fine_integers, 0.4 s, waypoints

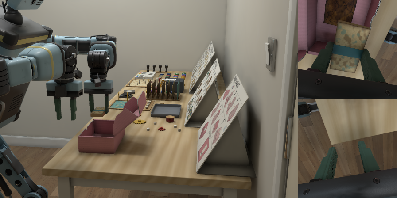R 380 -202 172, 0 -1 -100, 100 0 0, 40. L 425 52 125, 0 1 -100, -100 -2 0, 49. Base. Camera 833 -1356 533, -14 96 -24, 99 14 0
38046,-20210,17169,22162,22144,-73,3991,42498,5153,12503,-22346,22011,98,4929,0,0,0

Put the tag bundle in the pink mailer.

38022,-20168,17193,22159,22147,-65,3991,44091,-1716,9467,-22359,22005,-4,4393,-3,9,1
